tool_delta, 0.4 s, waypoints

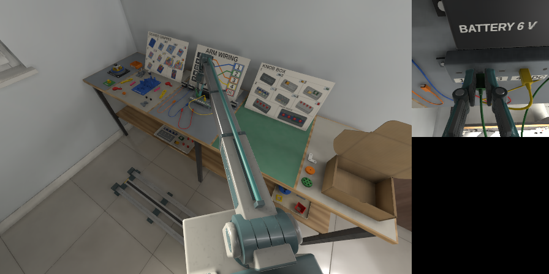R -54 705 941, -23 90 -37, 84 -1 -54, 12. Base. Camera 1561, 0 79 61, 100 0 0

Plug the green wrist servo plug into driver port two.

R505500511500500500488 B500500500
